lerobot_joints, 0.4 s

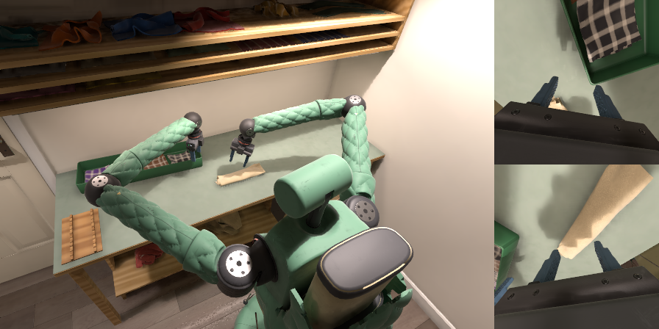R joints 113 39 -109 117 107 -65 -63, 666 -41 108, 2 24 -97, -69 -70 -18, 65. L joints 100 39 -94 100 97 -91 -69, 794 141 120, 1 0 -100, 77 -63 0, 68. Torso joints 456. Base. Camera -263 420 1045, 64 -36 -68, -45 -89 4
{"right_j1.pos": 113.4, "right_j2.pos": 38.6, "right_j3.pos": -109.3, "right_j4.pos": 117.3, "right_j5.pos": 106.9, "right_j6.pos": -64.7, "right_j7.pos": -62.6, "right_grip.pos": 59, "left_j1.pos": 100.3, "left_j2.pos": 39.4, "left_j3.pos": -94.0, "left_j4.pos": 100.2, "left_j5.pos": 97.4, "left_j6.pos": -90.7, "left_j7.pos": -68.8, "left_grip.pos": 62, "t1.pos": 455.6, "forward.pos": 0.0, "left.pos": 0.0, "turn_left.pos": 0.0}

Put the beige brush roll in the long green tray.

{"right_j1.pos": 115.6, "right_j2.pos": 39.0, "right_j3.pos": -112.1, "right_j4.pos": 118.0, "right_j5.pos": 106.4, "right_j6.pos": -66.6, "right_j7.pos": -49.6, "right_grip.pos": 64, "left_j1.pos": 100.9, "left_j2.pos": 37.7, "left_j3.pos": -94.8, "left_j4.pos": 104.3, "left_j5.pos": 97.8, "left_j6.pos": -89.5, "left_j7.pos": -52.9, "left_grip.pos": 65, "t1.pos": 457.2, "forward.pos": 0.0, "left.pos": 0.0, "turn_left.pos": 0.0}
